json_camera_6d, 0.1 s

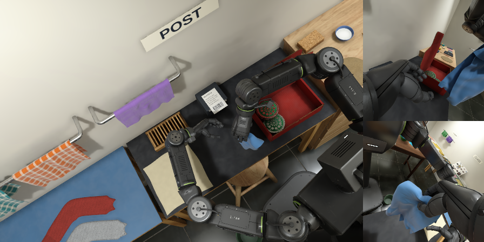R 242 50 1228, 20 33 92, -32 91 -26, 1, tips 16 38 101, 17 53 105, 4 51 104, -11 47 102, -24 49 92. L 158 42 1361, 92 31 25, -23 93 -30, 35, tips 13 -16 105, 18 -62 106, 3 -63 105, -11 -63 102, -23 -65 92. Base. Camera 1502, -19 -34 -92
{"right": {"position": [0.242, 0.050, 1.228], "rotation": [0.928, 0.242, -0.285, -0.316, 0.914, -0.256], "gripper": 0.001, "thumb": [0.016, 0.038, 0.101], "index": [0.017, 0.053, 0.105], "middle": [0.004, 0.051, 0.104], "ring": [-0.011, 0.047, 0.102], "little": [-0.024, 0.049, 0.092]}, "left": {"position": [0.158, 0.042, 1.361], "rotation": [0.328, -0.213, -0.920, -0.234, 0.926, -0.297], "gripper": 0.035, "thumb": [0.013, -0.016, 0.105], "index": [0.018, -0.062, 0.106], "middle": [0.003, -0.063, 0.105], "ring": [-0.011, -0.063, 0.102], "little": [-0.023, -0.065, 0.092]}, "base": [0.000, 0.000, 0.000]}

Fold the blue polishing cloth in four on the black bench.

{"right": {"position": [0.248, 0.051, 1.226], "rotation": [0.927, 0.241, -0.286, -0.316, 0.913, -0.256], "gripper": 0.000, "thumb": [0.015, 0.049, 0.096], "index": [0.017, 0.041, 0.101], "middle": [0.004, 0.047, 0.103], "ring": [-0.010, 0.048, 0.102], "little": [-0.023, 0.049, 0.092]}, "left": {"position": [0.184, 0.039, 1.352], "rotation": [0.306, -0.180, -0.935, -0.304, 0.912, -0.275], "gripper": 0.034, "thumb": [0.013, -0.015, 0.105], "index": [0.018, -0.062, 0.106], "middle": [0.003, -0.063, 0.105], "ring": [-0.011, -0.064, 0.102], "little": [-0.023, -0.065, 0.092]}, "base": [0.000, 0.000, 0.000]}
